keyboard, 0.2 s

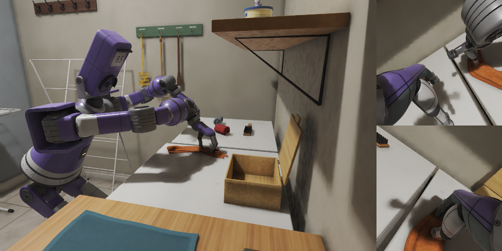R 87 418 1088, 1 100 0, 94 0 -35, 29, tips 15 25 124, 21 68 125, 4 68 125, -13 68 122. L -10 312 1272, 1 100 0, -99 1 15, 96, tips 15 9 124, 21 -101 126, 4 -103 126, -13 -104 121. Base. Camera 435, 0 27 96, 100 1 0

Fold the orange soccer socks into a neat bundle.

R> f1 x8 thumb 0 1 0 index 0 -3 0 middle 0 -3 0 ring 0 -3 0 L> x1
